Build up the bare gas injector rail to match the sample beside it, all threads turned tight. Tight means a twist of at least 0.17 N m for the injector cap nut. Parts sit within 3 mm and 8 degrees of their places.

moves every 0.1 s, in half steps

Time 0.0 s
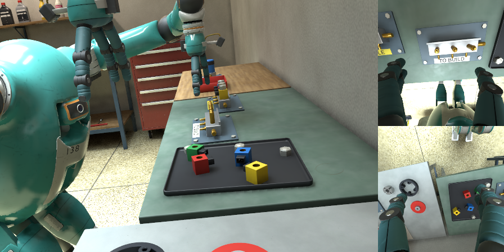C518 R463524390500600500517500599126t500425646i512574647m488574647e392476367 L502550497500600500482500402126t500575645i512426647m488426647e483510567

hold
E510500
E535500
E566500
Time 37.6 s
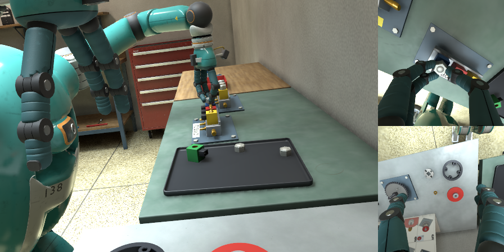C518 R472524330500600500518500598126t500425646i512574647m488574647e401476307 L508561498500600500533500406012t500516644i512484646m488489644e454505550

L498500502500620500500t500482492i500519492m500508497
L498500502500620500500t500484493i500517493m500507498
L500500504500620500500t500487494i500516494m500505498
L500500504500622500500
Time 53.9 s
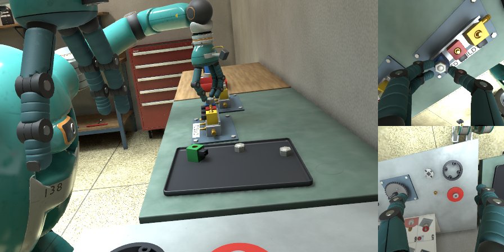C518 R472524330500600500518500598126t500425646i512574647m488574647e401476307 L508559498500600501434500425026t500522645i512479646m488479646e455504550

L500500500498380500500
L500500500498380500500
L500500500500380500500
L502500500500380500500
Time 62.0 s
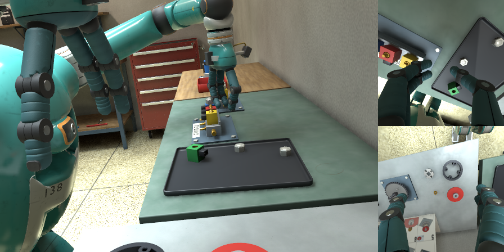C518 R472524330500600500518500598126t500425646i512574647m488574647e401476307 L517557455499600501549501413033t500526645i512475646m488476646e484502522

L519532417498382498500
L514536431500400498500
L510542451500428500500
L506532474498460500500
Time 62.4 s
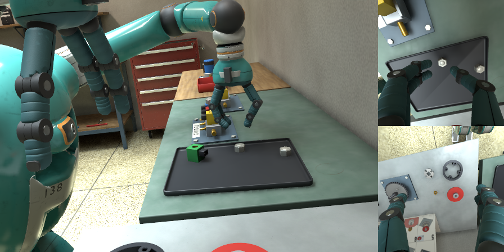C518 R472524330500600500518500598126t500425646i512574647m488574647e401476307 L520565441500600501594501466033t500526645i512475646m488476646e490504509

L503516490498484500500
hold
hold
hold
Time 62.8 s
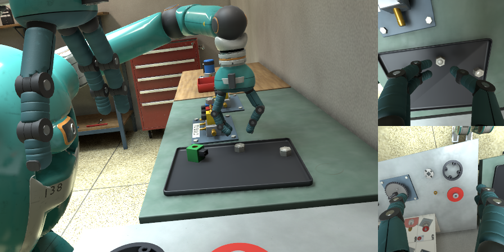C518 R472524330500600500518500598126t500425646i512574647m488574647e401476307 L521567439500600500596500473033t500526645i512475646m488476646e491505508

L498514502
L498528502500502500500
L500536500e502508498
L500536500
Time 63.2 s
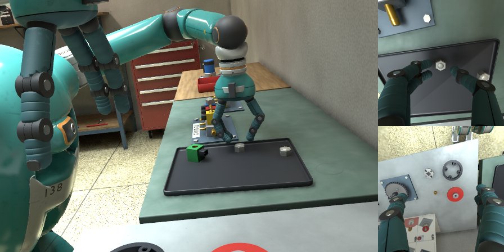C518 R472524330500600500518500598126t500425646i512574647m488574647e401476307 L521573439500600500596500472033t500526645i512475646m488476646e491507508

L500532500
L500528500
hold
L498504500
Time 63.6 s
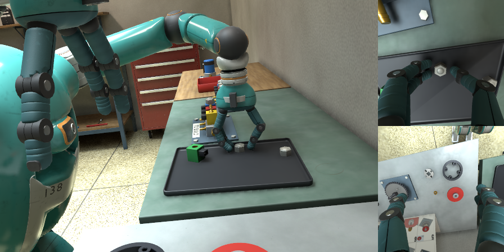C518 R472524330500600500518500598126t500425646i512574647m488574647e401476307 L521578439500600500596500472033t500526645i512475646m488476646e492509508

L498500500
hold
Lt500496500i500503500m500503500
Lt500489500i500511500m500511500
Lt500494498i500504499m500504499
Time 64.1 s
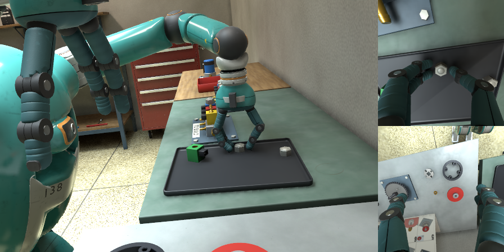C518 R472524330500600500518500598126t500425646i512574647m488574647e401476307 L520578439500600500596500472026t500522645i512479646m488479646e492509508

Lt500499500i500501500m500501500
Lt500501500i500504500m500504500
Lt500502501i500503501m500503501
Li500504501m500504501
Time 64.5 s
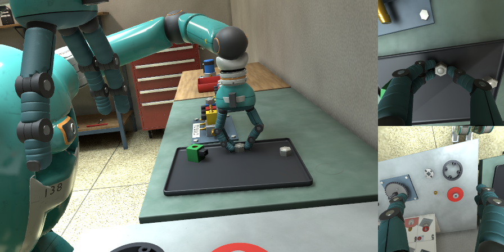C518 R472524330500600500518500598126t500425646i512574647m488574647e401476307 L520578439500600500596500472020t500520645i512483647m488483646e492509508

Lt500496499i500503499m500502499
Lt500486495i500509496m500509496
Lt500477490i500516493m500515493
L500494500t500477489i500516492m500517492
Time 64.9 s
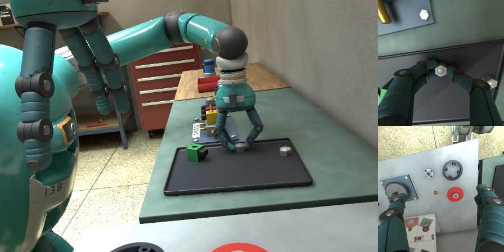C518 R472524330500600500518500598126t500425646i512574647m488574647e401476307 L520578439500600500596500472015t500517644i512486646m488485646e492509508

L500468502t500478490i500517493m500519492
L499436508500490498500
L491418535500456498500
L480414569500420500500
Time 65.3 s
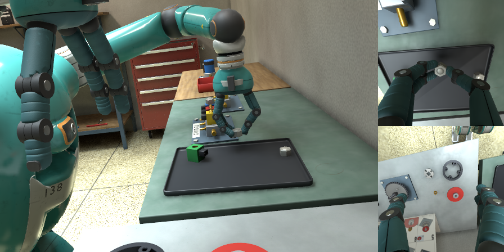C518 R472524330500600500518500598126t500425646i512574647m488574647e401476307 L520566443501600500599499485013t500516644i512486645m488485645e489504511

L476424592500396502500
L474440600500386502500e439464579
L472458602500382500500
L472472600500380500500
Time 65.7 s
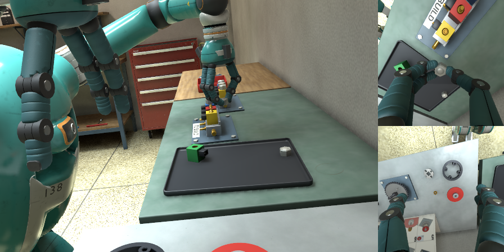C518 R472524330500600500518500598126t500425646i512574647m488574647e401476307 L514553463501600500579500561013t500516644i512486645m488485645e477497529

L474486600500380502500
L476494596500386502500
L480498577500410500500
L486500553502438500500
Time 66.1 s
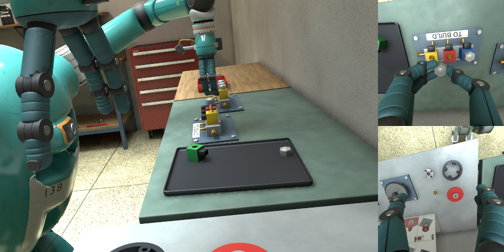C518 R472524330500600500518500598126t500425646i512574647m488574647e401476307 L509551483501600499512501599013t500516644i512486645m488485645e463498543

L492500529502462502500
L497500516500480502500
L500500506500492500500
hold
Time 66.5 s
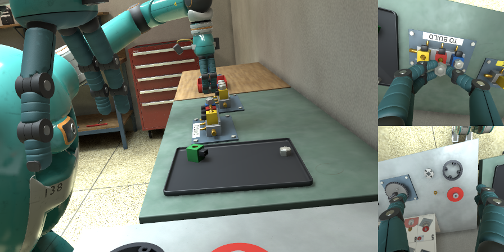C518 R472524330500600500518500598126t500425646i512574647m488574647e401476307 L508551487500600500492500600013t500516644i512486645m488485645e460499545

hold
L500520498
L498538500
L498542500
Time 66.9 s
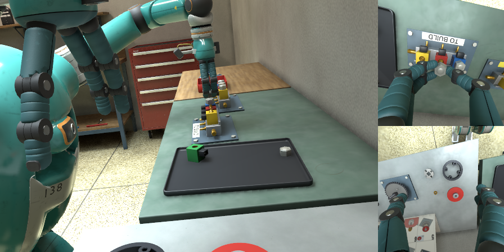C518 R472524330500600500518500598126t500425646i512574647m488574647e401476307 L508555487500600500493500600013t500516644i512486645m488485645e460500545

L500532500
L500524500
L500516500500504500500e498496500
L500508500500524500500
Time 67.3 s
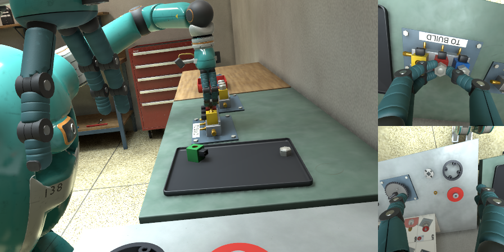C518 R472524330500600500518500598126t500425646i512574647m488574647e401476307 L508561487500600500493500600013t500516644i512487645m488485645e460500545

L498502500500548500500
L498500500500578500500
L500500500500602500500
L500500500500612500500
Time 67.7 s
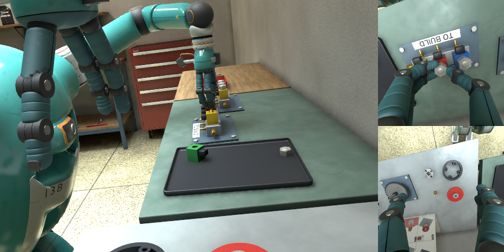C518 R472524330500600500518500598126t500425646i512574647m488574647e401476307 L508561487500600500545500590013t500516644i512487645m488486645e460501546

L500500500502614500500
L500500500502614500500e500494498
L500500500500614500500
L500500500500614500500
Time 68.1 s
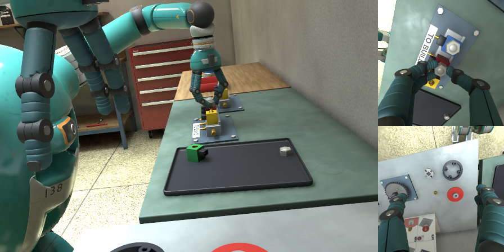C518 R472524330500600500518500598126t500425646i512574647m488574647e401476307 L508561487500600500596500527013t500517644i512487645m488486645e461500545

L500500500500614500500
L500500500500614500500
L500500500500614500500
L500500500500614498500
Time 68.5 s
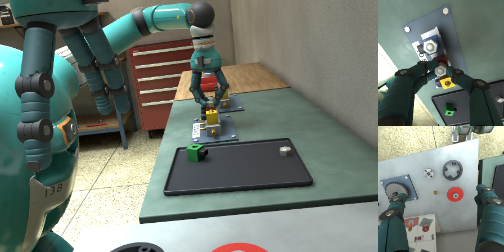C518 R472524330500600500518500598126t500425646i512574647m488574647e401476307 L508561487500600500584500446013t500517644i512487645m488486645e461502545

L500500500500614498500e498496500
L500500500500614500500
L500500500500614500500
L500500500500612500500
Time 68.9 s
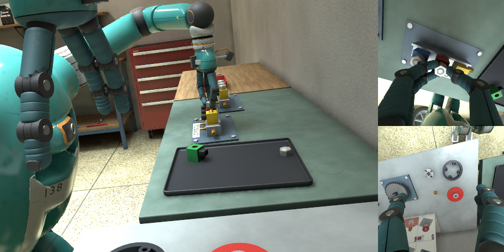C518 R472524330500600500518500598126t500425646i512574647m488574647e401476307 L508561487500600500516500401013t500517644i512487645m488486645e461502545

L500500500500614500500
L498500498500614500500
L498500498500614500500e498496500
L498500500500614500500
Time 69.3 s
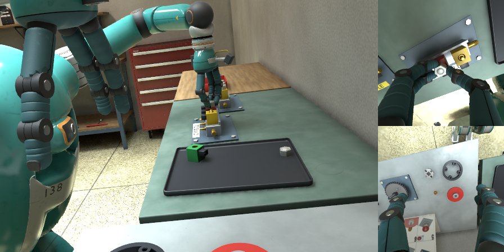C518 R472524330500600500518500598126t500425646i512574647m488574647e401476307 L508561487500600500438500421013t500516644i512487645m488486645e461502546

L498500500500614500500
L498500500500614500500
L498500500502614502500
L498500500502616502500
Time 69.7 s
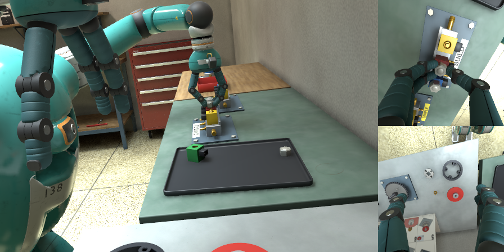C518 R472524330500600500518500598126t500425646i512574647m488574647e401476307 L508561487500600500400500493013t500516644i512487645m488486646e461503546

L498500500500606500500e500498498
L498500500500568500500
L498500498500526500500
hold
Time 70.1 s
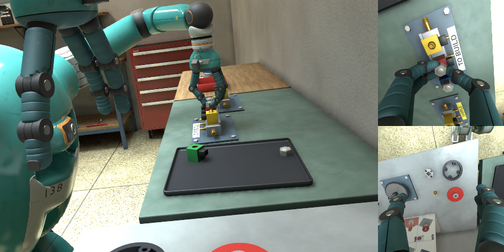C518 R472524330500600500518500598126t500425646i512574647m488574647e401476307 L508561487501600500410500544013t500516644i512487645m488485646e461503546

Lt500478489i500515494
Lt500483493i500511496m500514495
Lt500494498i500504499m500505499
L498498498t500501500i500499500m500499500
L500492500500492502500t500502500i500498500m500498500
L500488500500480502500t500503500i500497500m500498500
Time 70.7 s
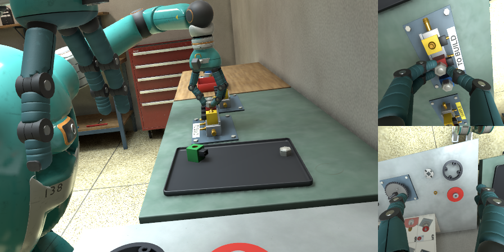C518 R472524330500600500518500598126t500425646i512574647m488574647e401476307 L508560487500600500409500540019t500519645i512484646m488482647e461503546

L500486500500442500500t500503500m500499499
L500490500500404498500i500498500m500499499
L500496500500386500500t500501500i500497500m500498500
L500500500500382500500t500501500i500496500m500497500e500494498
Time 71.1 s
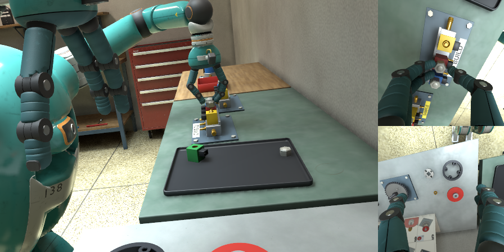C518 R472524330500600500518500598126t500425646i512574647m488574647e401476307 L507558487500600500404500473023t500521645i512481646m488481646e461503546

L500500498500382500500t500501500
L500500498500382500500t500502500
L500500500500382500500t500501501m500499501
L502500500500382500500t500501501i500499501
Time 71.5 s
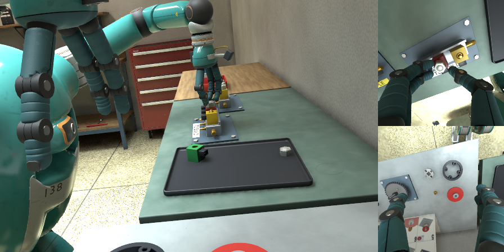C518 R472524330500600500518500598126t500425646i512574647m488574647e401476307 L508558487500600500458500409027t500523645i512479646m488478646e461502545

L502500500500380500500e498492498
L500500500500380500500
L500498500500382498500
L500500500500382500500
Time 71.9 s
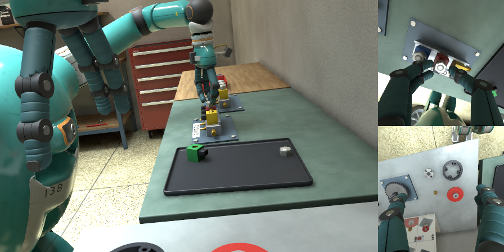C518 R472524330500600500518500598126t500425646i512574647m488574647e401476307 L508558487500600500542500409028t500523646i512478647m488478647e461501545

L502500500500380500500
L502500500500382500500
L500500502500382500500e496492500
L500502502500382500500
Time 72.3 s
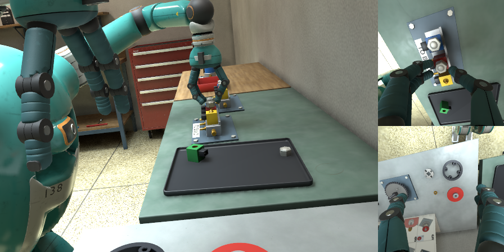C518 R472524330500600500518500598126t500425646i512574647m488574647e401476307 L508558487500600500597500474028t500523646i512478647m488478647e461501545

L500500500500382498500
L500500500500380500500
L500500502500382500500
L500500502500382500500
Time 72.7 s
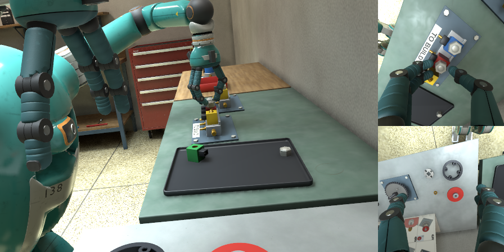C518 R472524330500600500518500598126t500425646i512574647m488574647e401476307 L508558487500600500582500557028t500523646i512478647m488478647e461501545

L500500500500382500500e498494500
L500500500500382500500
L500504500500382500500
L498508500500390500500
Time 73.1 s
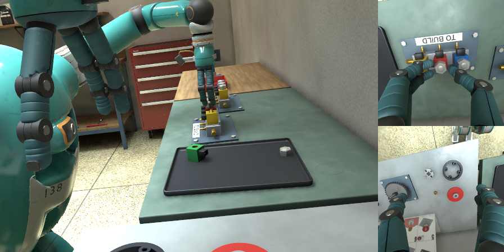C518 R472524330500600500518500598126t500425646i512574647m488574647e401476307 L508559487500600500510500600028t500523646i512478647m488478647e461500545

L498506500500430500500
L500502500500474500500
hold
hold
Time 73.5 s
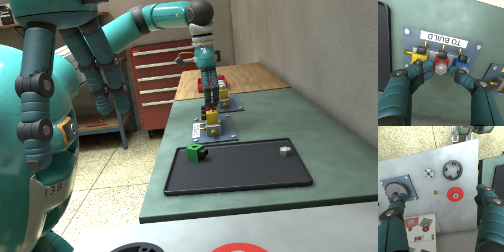C518 R472524330500600500518500598126t500425646i512574647m488574647e401476307 L508559487500600500489500599028t500523646i512478647m488478647e461500545

L500504500t500495500i500505500m500505500
L500508500t500494500i500506500m500506500
L502508500500502500500t500494500i500506500m500506500
L502504500500504500500t500497499i500502499m500502499
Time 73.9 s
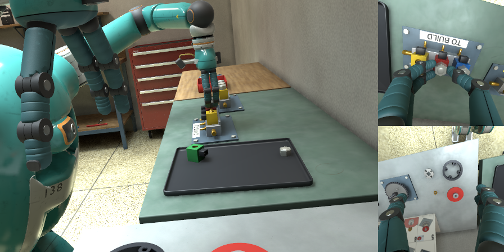C518 R472524330500600500518500598126t500425646i512574647m488574647e401476307 L508561487500600500490500599018t500519646i512483647m488483647e461501545

L500500500500510500500t500489496i500508497m500508497
L500500500500520500500t500481491i500514494m500514494e496494502
L500500500500538500500t500485493i500511496m500511496
L500498500500558500500t500485494m500512496
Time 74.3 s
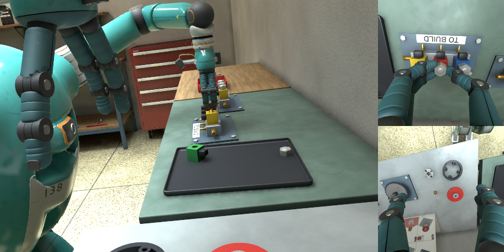C518 R472524330500600500518500598126t500425646i512574647m488574647e401476307 L508561487500600500511500599015t500516645i512485646m488484646e461500545

L500498498500582500500t500485494i500510497
L500498498500602500500t500484493i500511496m500513495
L500498498500610500500
L500498500500612500500t500482492i500511496m500514495e498496500
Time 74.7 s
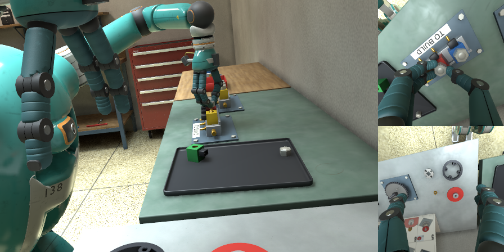C518 R472524330500600500518500598126t500425646i512574647m488574647e401476307 L508561487500600500575500566014t500517645i512486646m488484646e461501545

L500498500500612500500i500512496
L500498498500612500500t500481491i500513495m500515494
L500498498500612500500i500512495
L500498500500612500500t500484493i500510496m500512495
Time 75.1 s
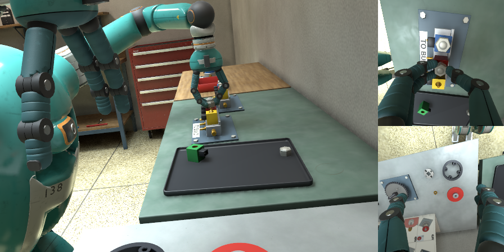C518 R472524330500600500518500598126t500425646i512574647m488574647e401476307 L508561487500600500600500490014t500516645i512486646m488485646e461501545

L498498500500614500500t500486494i500508497m500510496
L498498500500612500500e498500502
L498498500500612500500
L498498500500612500500t500484493i500510496m500512495
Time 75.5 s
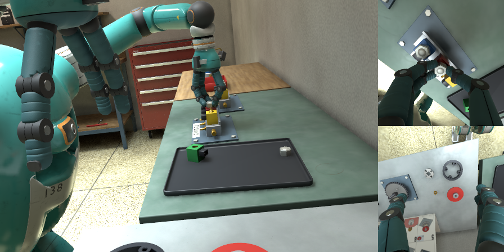C518 R472524330500600500518500598126t500425646i512574647m488574647e401476307 L508561487500600500560500420014t500517645i512486646m488484646e461502545

L498500500500612500500t500486494i500509497m500511496
L498498500500612500500t500484493i500510496m500512495e498496500
L498498502500612500500t500485494i500509497m500511496
L498498502500614500500m500512496
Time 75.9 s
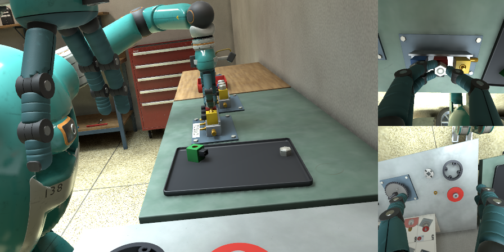C518 R472524330500600500518500598126t500425646i512574647m488574647e401476307 L508561487500600500482500402014t500517645i512486646m488484646e461502545

L498498502500612500500t500486494m500511496
L500500502500612500500t500484493i500510496m500512495
L500498502500612500500t500482493i500511496m500514495
L500498502500612500500t500481491i500512495m500515494e498496500
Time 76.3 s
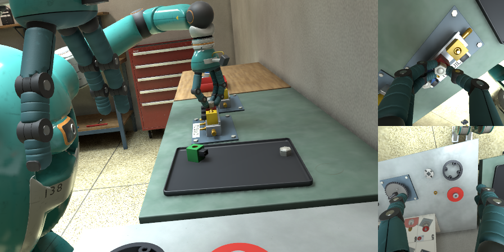C518 R472524330500600500518500598126t500425646i512574647m488574647e401476307 L508561487500600500416500446014t500516645i512486646m488485646e461503546

L500498502500612500500
L500498502500612500500m500514494
L500498502500612500500t500482492m500514495
L500498502500604500500
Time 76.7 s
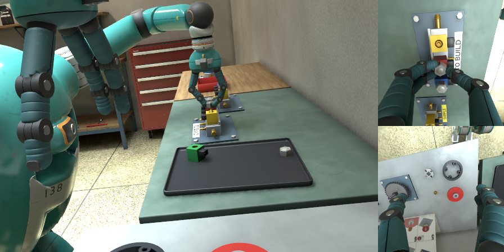C518 R472524330500600500518500598126t500425646i512574647m488574647e401476307 L508561487500600500403500525014t500516645i512486646m488485646e461503546

L500498502500566500500
L500498502500526500500
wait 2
Lt500487495i500509497m500511496
L502496502500498500500t500495498i500503499m500504499
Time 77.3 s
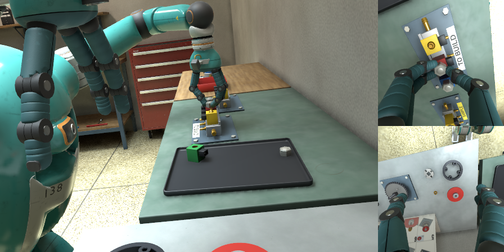C518 R472524330500600500518500598126t500425646i512574647m488574647e401476307 L508561487500600500410500544014t500516645i512486646m488484646e461503546

L502492502500492500500t500501500i500499500m500499500
L500488500500480500500t500502500i500498500m500498500
L500488500500442500500t500503500i500497500m500497500e498490498
L500492500500404500500t500504500i500497500m500496500e498490498
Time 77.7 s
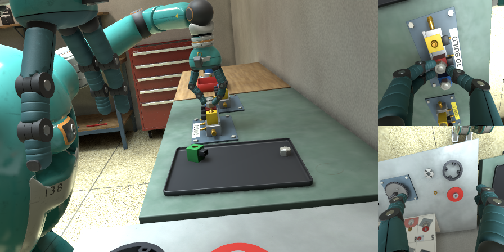C518 R472524330500600500518500598126t500425646i512574647m488574647e401476307 L508559487500600500403500526019t500519645i512482647m488482647e461503546

L500496500500384500500i500495500e500496498
L500498498500382500500t500503500i500497500
L500500498500382500500i500498500
L500500498500382500500m500499500
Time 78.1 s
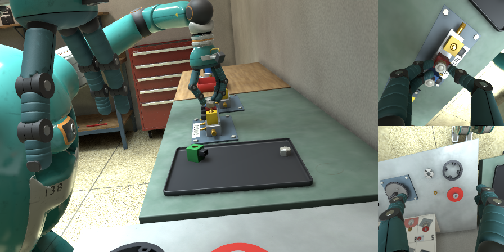C518 R472524330500600500518500598126t500425646i512574647m488574647e401476307 L508559487500600500417500444027t500523645i512479647m488479647e461502546

L500500500500382500500e500496498
L502500500500382500500
L502500500500380500500
L500500500500380500500e500496498
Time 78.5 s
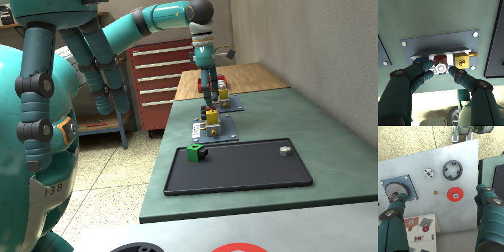C518 R472524330500600500518500598126t500425646i512574647m488574647e401476307 L508559487500600500490500401028t500523645i512478647m488478647e461502545

L500500500500382500500
L500498498500382498500
L500500500500380500500
L500500500500382500500e498494500
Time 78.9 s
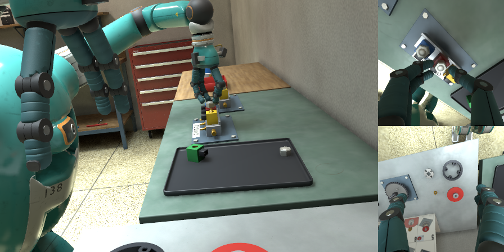C518 R472524330500600500518500598126t500425646i512574647m488574647e401476307 L508559487500600500570500428028t500523645i512478647m488478647e461501545

L502500500500382500500
L502500500500382500500
L500502502500382500500
L500500502500382500500e496492500
